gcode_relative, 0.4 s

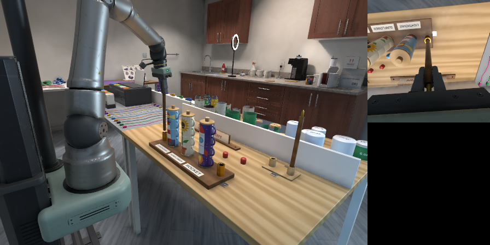R 460 262 283, 18 1 -98, -1 100 0, 15. Base. Camera -58 -618 455, 56 77 -31, 81 -58 1

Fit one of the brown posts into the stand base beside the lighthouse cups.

G91 G1 X2.1 Y0.0 Z-18.1 A0.0 B0.0 C0.0 S0.1
